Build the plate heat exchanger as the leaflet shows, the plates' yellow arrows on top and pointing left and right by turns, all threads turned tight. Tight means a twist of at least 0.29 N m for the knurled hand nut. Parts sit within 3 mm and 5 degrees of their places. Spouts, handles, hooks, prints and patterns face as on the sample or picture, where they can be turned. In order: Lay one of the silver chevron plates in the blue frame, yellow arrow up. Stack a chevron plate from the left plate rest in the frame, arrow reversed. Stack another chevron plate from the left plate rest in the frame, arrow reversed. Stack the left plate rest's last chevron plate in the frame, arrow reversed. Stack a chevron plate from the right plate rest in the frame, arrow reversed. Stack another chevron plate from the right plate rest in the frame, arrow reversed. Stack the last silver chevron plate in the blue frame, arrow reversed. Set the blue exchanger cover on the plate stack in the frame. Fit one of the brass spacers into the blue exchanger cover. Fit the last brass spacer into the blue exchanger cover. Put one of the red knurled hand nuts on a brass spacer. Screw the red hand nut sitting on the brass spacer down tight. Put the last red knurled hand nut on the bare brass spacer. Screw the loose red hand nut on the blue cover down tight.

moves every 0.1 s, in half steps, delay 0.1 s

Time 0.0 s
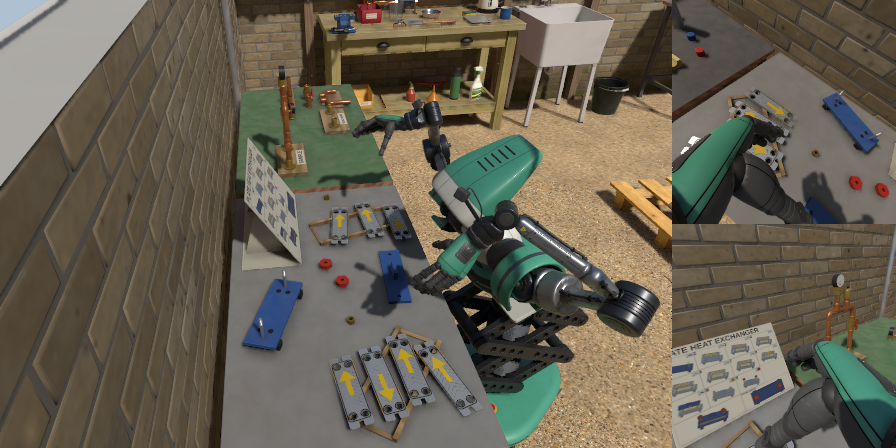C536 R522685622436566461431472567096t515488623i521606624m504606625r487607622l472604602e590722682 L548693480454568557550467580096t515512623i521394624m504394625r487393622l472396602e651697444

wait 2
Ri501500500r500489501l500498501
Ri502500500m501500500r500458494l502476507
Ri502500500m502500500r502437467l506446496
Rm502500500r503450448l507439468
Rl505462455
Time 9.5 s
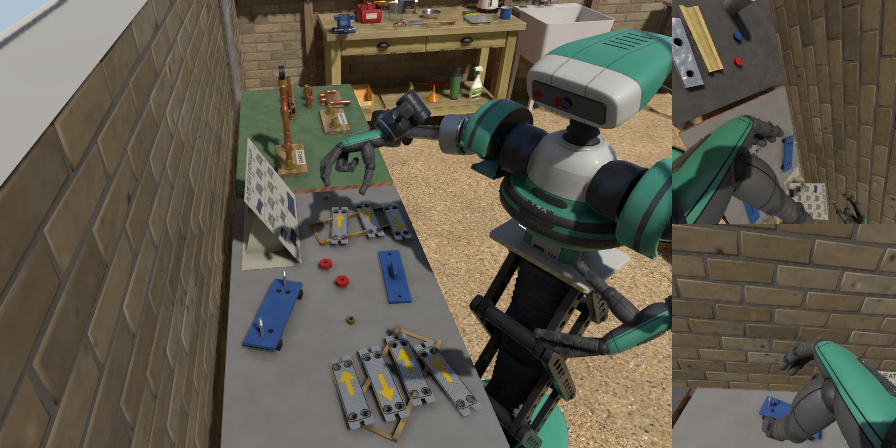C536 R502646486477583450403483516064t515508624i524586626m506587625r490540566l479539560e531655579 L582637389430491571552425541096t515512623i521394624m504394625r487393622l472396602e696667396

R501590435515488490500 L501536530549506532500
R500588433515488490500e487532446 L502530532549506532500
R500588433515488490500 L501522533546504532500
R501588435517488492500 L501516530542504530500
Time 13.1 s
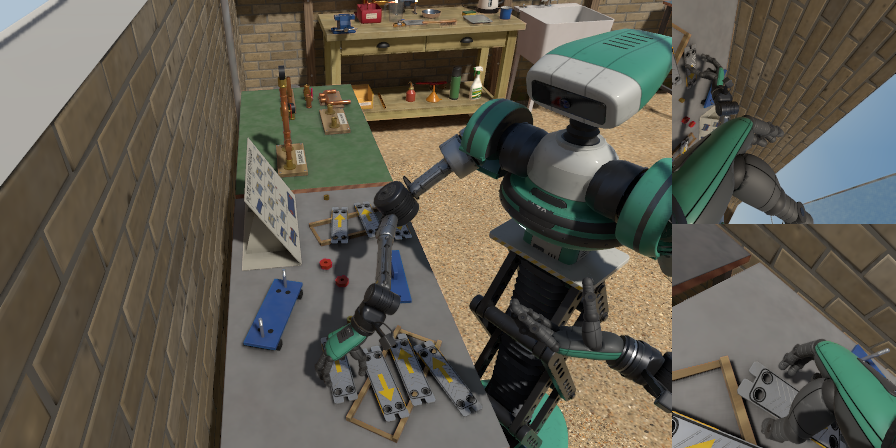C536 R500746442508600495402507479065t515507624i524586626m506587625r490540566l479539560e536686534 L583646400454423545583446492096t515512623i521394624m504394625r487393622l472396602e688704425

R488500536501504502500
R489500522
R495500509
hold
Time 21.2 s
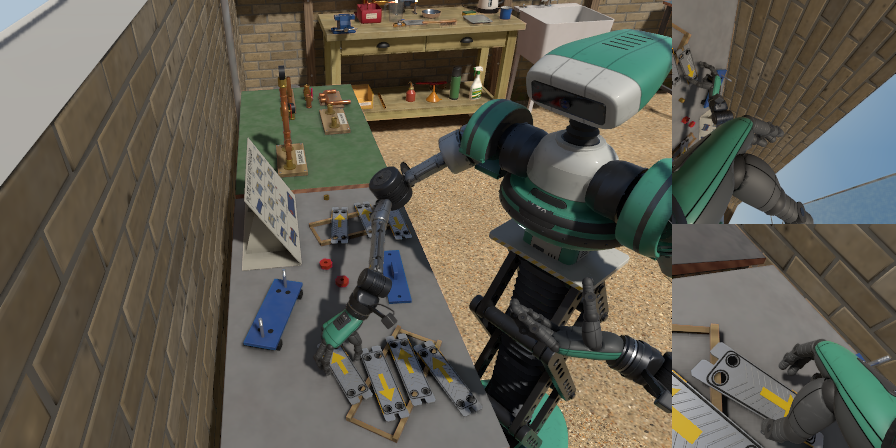C536 R499749454506600496409503458066t515506625i524587625m506587625r490540566l479539560e534684550 L583646400454423545583446492096t515512623i521394624m504394625r487393622l472396602e688704424

hold
R500502500500500497500
R500506500
R500510500
R501514502499502498500
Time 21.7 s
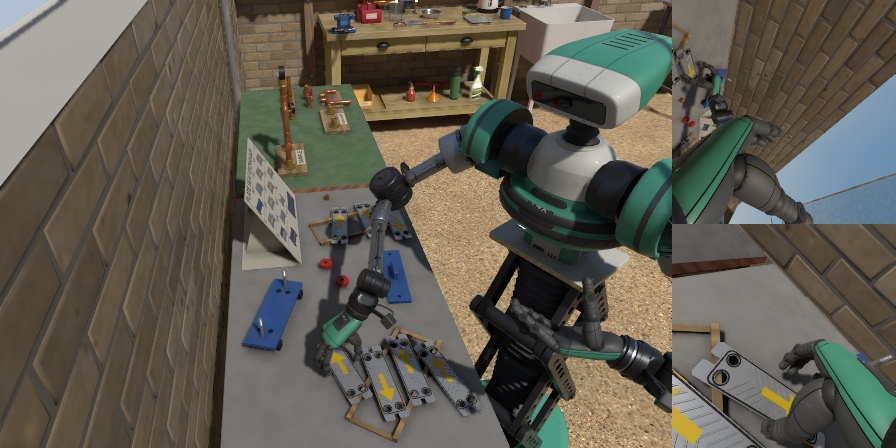C536 R499749453507600496409504458066t515506625i524587625m506587625r490540566l479539560e534684549 L583646400454423545583446492096t515512623i521394624m504394625r487393622l472396602e688704424

R501516502
R501516502
R502516499
R502514499
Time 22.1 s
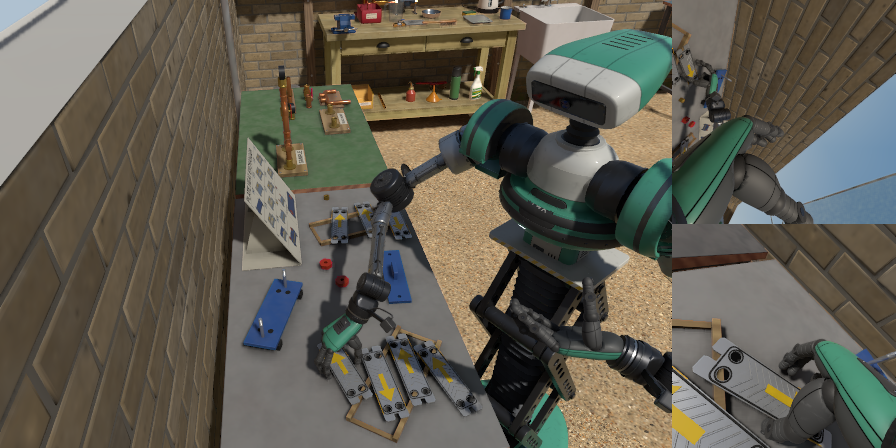C536 R499753454507600495409505459066t515506625i524587625m506587625r490540566l479539560e534685549 L583646400454423545583446492096t515512623i521394624m504394625r487393622l472396602e688704424

R500510500
R500506500
hold
hold
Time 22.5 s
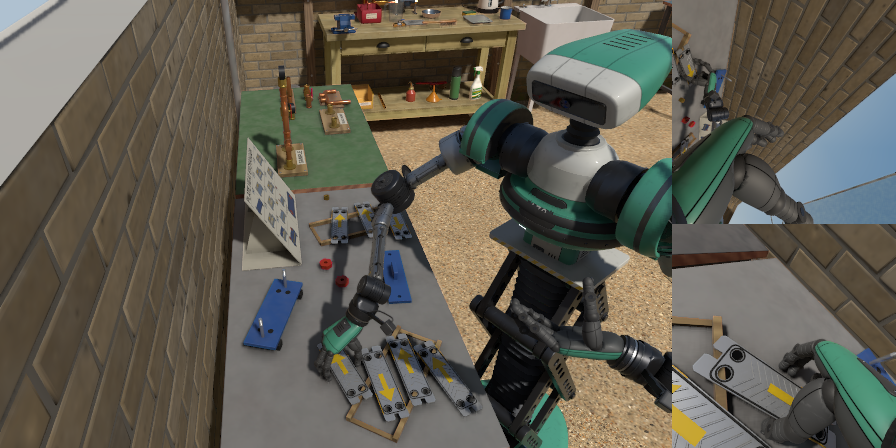C536 R499754453507600495409504459066t515506625i524587625m506586625r490540566l479539560e535686548 L584646400454423545584446492096t515512623i521394624m504394625r487393622l472396602e688704424

hold
Rt500504500i500495500m500495500
hold
Rt500504500i500495500
Rt500504500i500495500m500495501
Rt499504500i500495500
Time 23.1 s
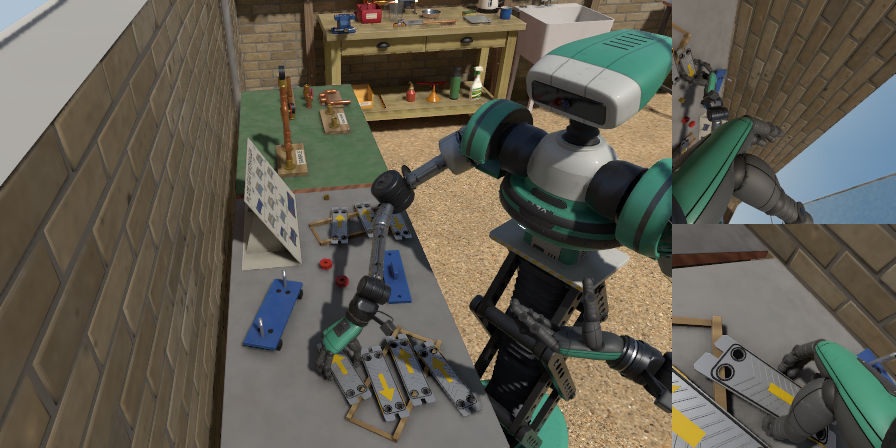C536 R499754453507600495409504459058t516510625i524581625m506584625r490540566l479539560e535686548 L583646400454423545583446492096t515512623i521394624m504394625r487393622l472396602e688704424

Rt499504500i500495500m500495501
Rt500499500i500501500m500495500
Ri500501500m500495500
Rm500495500
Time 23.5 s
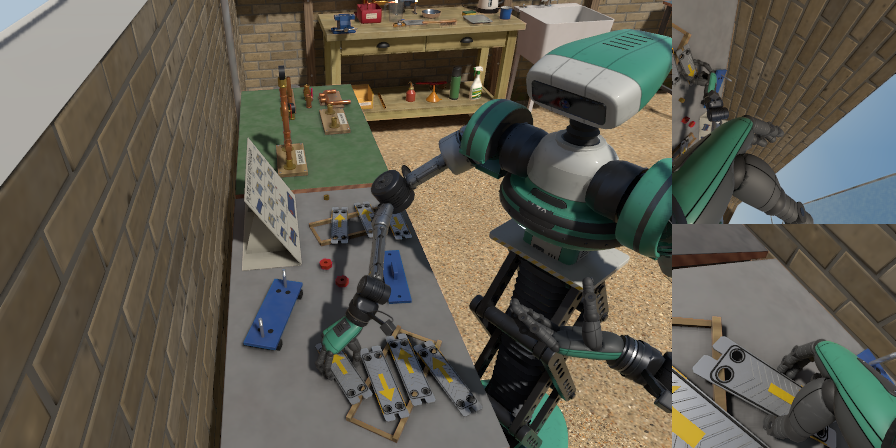C536 R499754453506600495409504459055t514511625i524579626m506581625r490540566l479539560e535686548 L583646400454423545584446492096t515512623i521394624m504394625r487393622l472396602e688704424

Rm500495500
Rm500499500
Rt500506500i499497500m500499500l500500499
Rt500510499i499495499m500497499r500500497l500500498
Rt500513499i499494499m500495499l501500497
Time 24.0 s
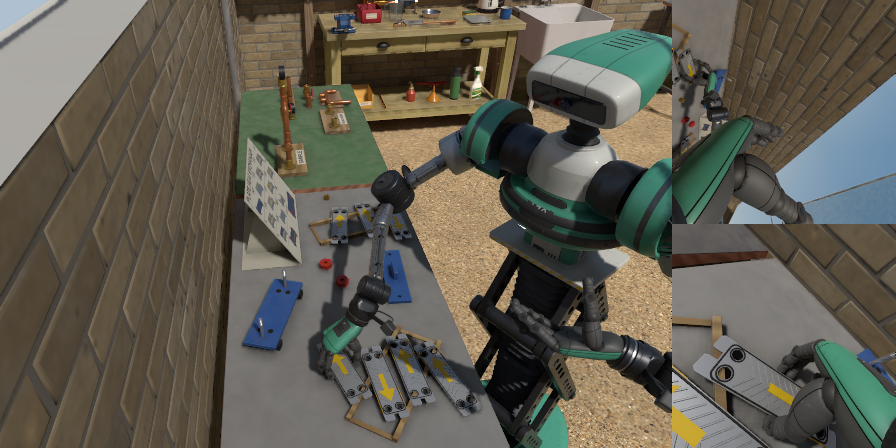C536 R499754453507600495409504459054t515511625i524579626m507579625r490540566l479539559e535686548 L583646400454423545584446492096t515512623i521394624m504394625r487393622l472396602e688704424

Rt500511499m499494499r500500497
Rt501511499i500493500m499492499r500500497l501501497
Rr500500497
Rr500500497l500500498
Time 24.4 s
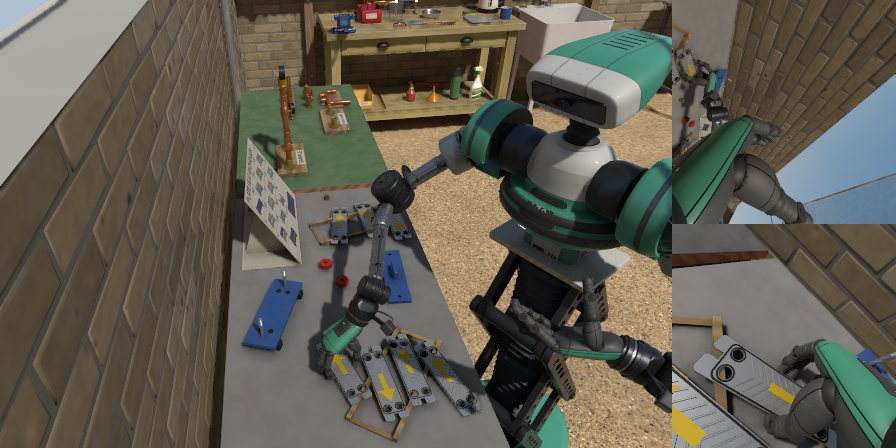C536 R499754453507600495409504459052t515512624i523579625m506579625r490540562l479539556e535686548 L583646400454423545583446492096t515512623i521394624m504394625r487393622l472396602e688704424

Rm500493499r500500497l500500498
R501498502
R503490500t500512499r500501498l500501498
R500474500
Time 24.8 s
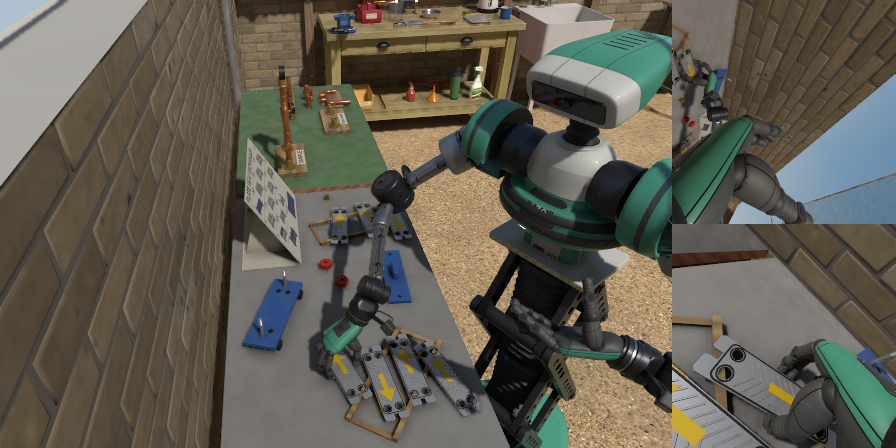C536 R499754454507600495409504459052t515512624i524578626m506578625r491540559l479540553e535686548 L583646400454423545583446492096t515512623i521394624m504394625r487393622l472396602e688704424

R500454500
R500438500m500494499r499501499l500501499e485476507
R500426500e482472507
R497420500e484472505
